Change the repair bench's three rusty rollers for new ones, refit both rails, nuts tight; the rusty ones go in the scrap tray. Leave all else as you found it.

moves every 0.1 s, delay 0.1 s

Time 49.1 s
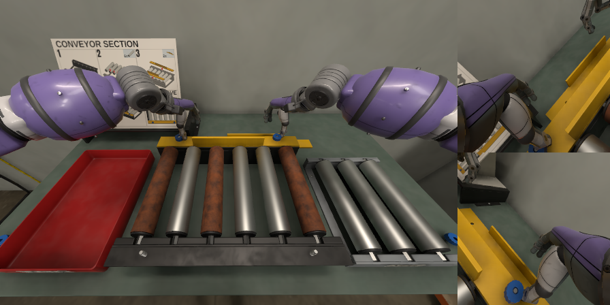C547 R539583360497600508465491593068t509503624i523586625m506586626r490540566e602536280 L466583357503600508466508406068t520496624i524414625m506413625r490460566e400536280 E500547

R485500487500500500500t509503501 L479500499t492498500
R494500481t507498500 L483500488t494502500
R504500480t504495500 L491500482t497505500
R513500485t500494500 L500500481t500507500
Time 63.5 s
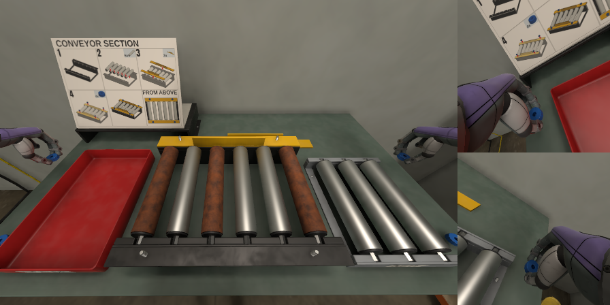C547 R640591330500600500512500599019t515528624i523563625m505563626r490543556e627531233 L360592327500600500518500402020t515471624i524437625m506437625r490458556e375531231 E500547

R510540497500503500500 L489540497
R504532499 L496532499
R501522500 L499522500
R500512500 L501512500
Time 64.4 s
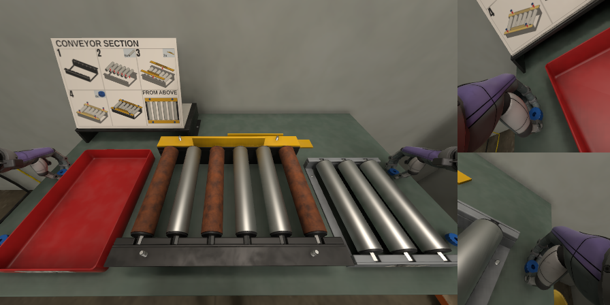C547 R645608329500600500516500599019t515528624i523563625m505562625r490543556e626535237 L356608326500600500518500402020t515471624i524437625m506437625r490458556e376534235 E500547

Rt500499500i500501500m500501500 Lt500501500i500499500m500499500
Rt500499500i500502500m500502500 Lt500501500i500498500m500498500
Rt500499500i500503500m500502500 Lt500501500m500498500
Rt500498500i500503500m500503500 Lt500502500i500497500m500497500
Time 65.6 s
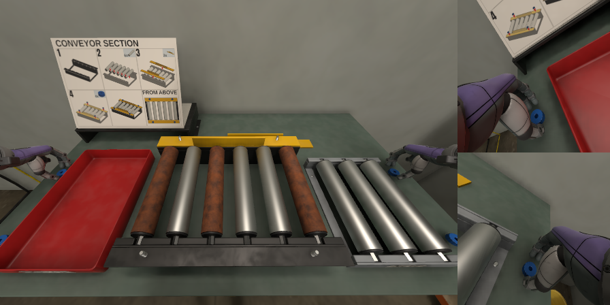C547 R644604329500600500516500599040t515521624i523576625m507577625r490540566e626534236 L356605326500600500518500402038t515479624i524424625m506428625r490460565e376534234 E500547

R485453501i500497500 L516453502501500500500
R471455502501499500500 L529454503501501500500
R457464504501498500500 L543464504501502500500i500501500
R446476505501498500500 L554476505501502500500
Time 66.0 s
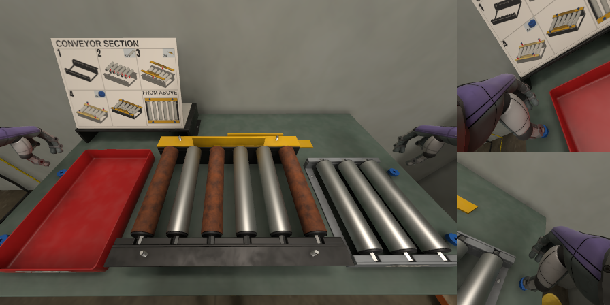C547 R636586330500600502515498599037t515521624i523573625m507573625r490540566e627531232 L365586327499600501517502402036t515479624i524427625m506428625r490460566e375530229 E500547

R437485506502497500500 L563485507502503500500
R437491506502497500500 L564491507502503500500
R436493506502497500500 L565493507502503500500
R433493507502497500500 L567493507502503499500
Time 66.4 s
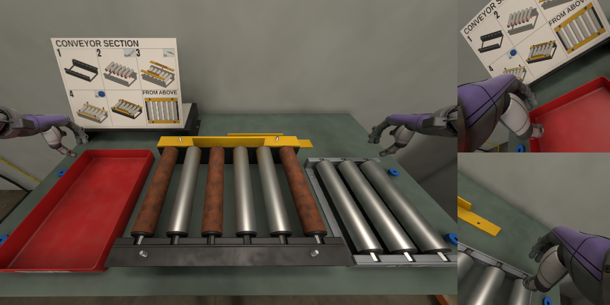C547 R609579332500600504511496599037t515521624i523573625m507573625r490540566e627530232 L391580330499600504513504401036t515479624i524428625m506428625r490460566e375530230 E500547

R435492506502497500500 L566493506502503499500
R436492506502498500500e493504531 L564493506501503500500e507504533
R434492506502497500500 L566492506502503500500e510504537
R435492507502497500500 L565491507502503500500e514504542
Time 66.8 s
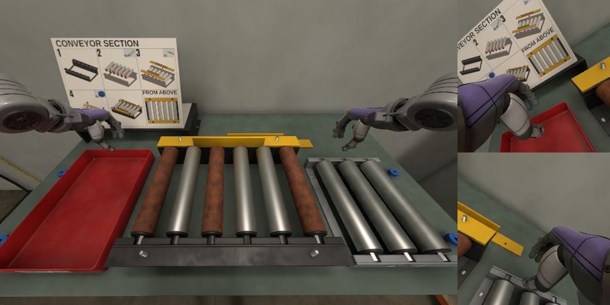C547 R581576335501600508508492599037t515521624i523573625m507573625r490540566e625533243 L419576333499600507509507401036t515479624i524428625m506428625r490460566e377532241 E500547

R435493506502497500500 L565493507502503500500e519504546
R435492506502497500500 L565493507502503500500
R435492506502497500500 L565493506502503500500
R436493507502497500500 L565493506502503500500
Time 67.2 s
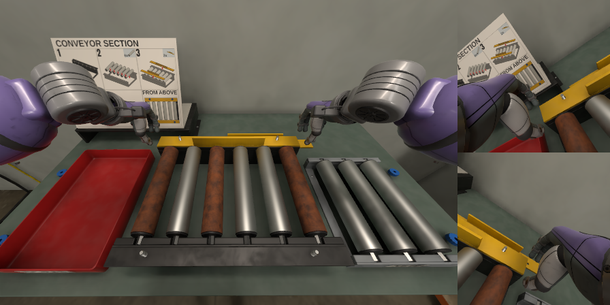C547 R554573337500599510503490599037t515521624i523573625m507573625r490540566e617535262 L447573336499599510505510401036t515479624i524428625m506428625r490460566e385534260 E500547

R436494506502497500500e462502546 L564493506502503500500e538502546
R443496505502498500500e462500539 L557496506502502500500e537500539
R454506504502498500500e467505529 L546506504502502500500
R472521503e480512515 L528521503
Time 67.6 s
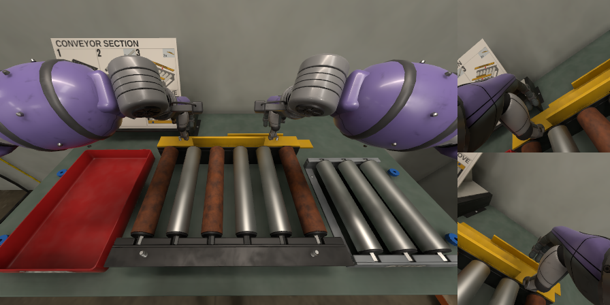C547 R528571339500599513500487599037t515521624i523573625m507573625r490540566e601537281 L473571339499599513502513401036t515479624i524428625m506428625r490460566e400535280 E500547

R487528501e490514505 L513528501
R495526500 L505526500
R499517500 L501517500
R500508500 L500508500
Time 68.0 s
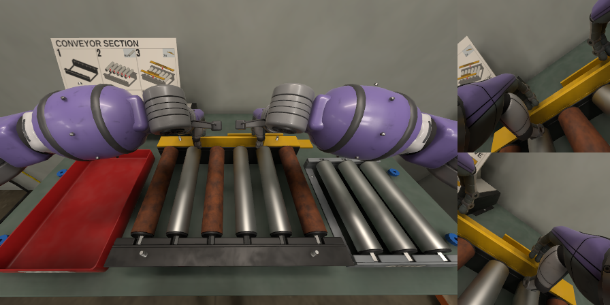C547 R522581340500599513499487599037t515521624i523573625m507573625r490540566e595542285 L478582339499599514501514401036t515479624i524428625m506428625r490460566e406540284 E500547

hold
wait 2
Rt500504500i500496500m499495500 Lt500496500i500504500m500504500
hold
Rt500504500i500496500m500495500 Lt500496500i500505500m500504500
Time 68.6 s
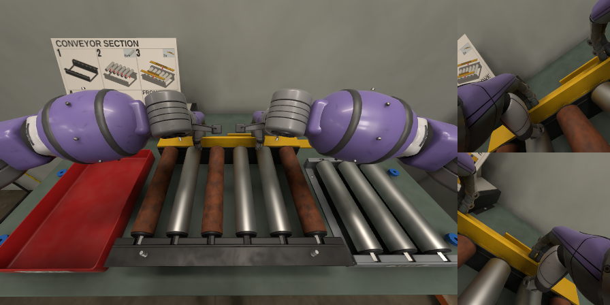C547 R522582340500599514499486599036t515521624i523572625m507573625r490540566e595543285 L478583339499599514501514401036t515479624i524428625m506428625r490460566e406542284 E500547

Rt500504500i500496500m500495500 Lt500497500i500505500m500504500
Rt500504500i500496500m500495500 Lt500497500i500505500m500504500
Rt500504500i500496500m500495500 Lt500497500i500505500m500504500
Rt500505500i500496500m500495500 Lt500497500i500505500m500504500
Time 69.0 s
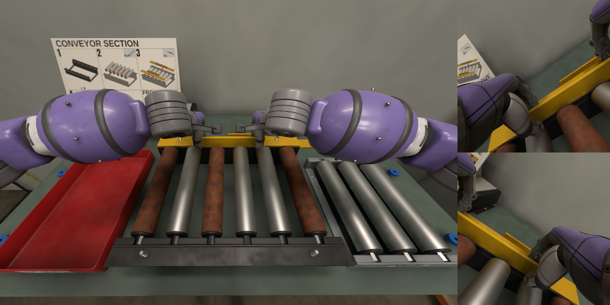C547 R522582340500599514499486599025t515526624i523567625m506565625r490540566e595543285 L478583339499599514501514401025t515474624i524435625m506434625r490460566e406542284 E500547

Ri500496500m500495500 Lt500496500i500505500m500504500
Rt500504500i500495500m500495500 Lt500496500i500505500m500504500
Rt500505500i500495500m500495500 Lt500496500i500505500m500504500
Rt500505500i500495500m500495500 Lt500496500i500505500m500504500
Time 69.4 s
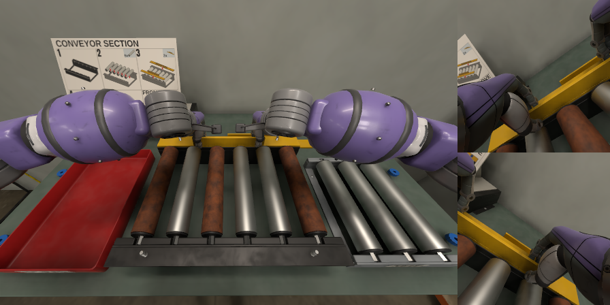C547 R522582340500599514499486599013t515532624i523561625m506558625r490540566e595543285 L478583339499599514501514401014t515469624i524441625m506439625r490460566e406542284 E500547

Rt500505500i500495500m500495500 Lt500496500i500505500m500504500
Rt500505500i500495500m500499500 Lt500496500i500501499m500504500
Rt500500499i500495500 Lt500496500i499500499m500504500
Rt501512496i499495498m500493497 Lt500496500m500505500
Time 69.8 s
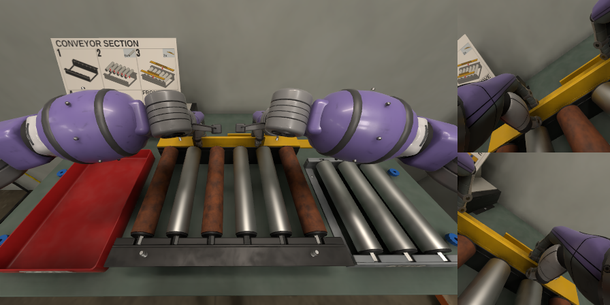C547 R522582340500599514499486599004t515536625i524555626m506555626r490540566e595543285 L478583339499599514501514401005t515464624i524445626m506444625r490460566e406542284 E500547

Rt504533483i496485492m498482490r500500498 Lt501491497i499506498m500504498
Rt508549467i494476486m497474483r500500497 Lt504469485i497517493m499515491r500499498
Rt510552460i494473483m496472480r500500497 Lt508453468i494526487m498524483r500500497
R500495500t510551461r500500497 L500496500t509450462i493528484m496526481r500500497
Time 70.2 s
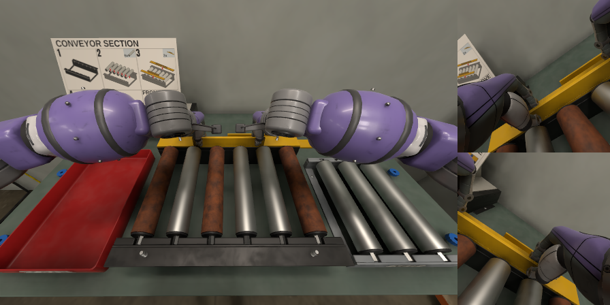C547 R522582340500599514499486599000t515539624i522553625m508553625r490540564e595543285 L478583339499599514501514401001t515462624i524446625m508446625r490460565e406542284 E500547

R500488500i494473484r500500497 L501489500t509450462i491529484m495527481r500500497
R502480501r500500497 L502481500i492529483m497528480r500500497
R504474502t509550462r500500497 L504474501i493530483r500500497
R514477506 L514476506i492530482r500499497
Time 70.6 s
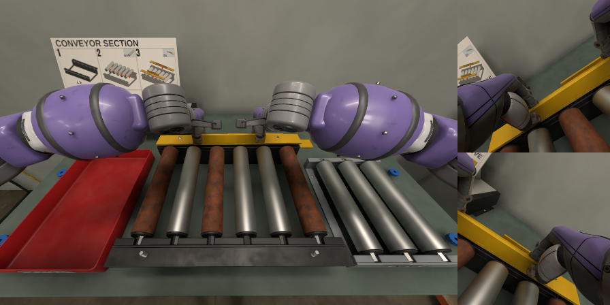C547 R523578340500599514499486599000t515540623i523553625m507554625r490540560e595541285 L478579339500599514501514401000t515460623i524446626m506446625r490460561e406540284 E500547

R530486514m497471479r500501498e519489487 L530484514e528490519
R544493523 L544493523500500500500r500499498e542494525
R552498530 L552498530e550497525
R548500538r500501499 L548501539r500499498e552500521
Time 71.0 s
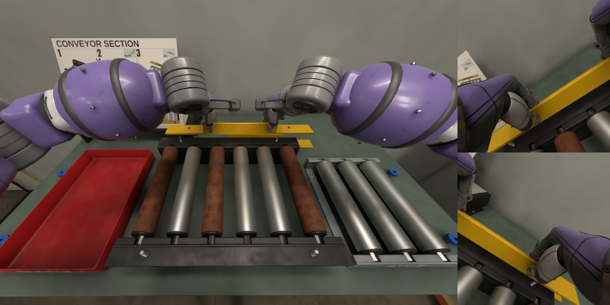C547 R534572346500599513499487599000t515540623i523553625m506554625r490541557e602537281 L489572345500599514501514401000t515460623i524446626m506446625r490459558e417537292 E500547

R537502550 L537502550e549497516
R521505557 L521505558
R508509562r499501499 L508509563
R500519555 L500520555
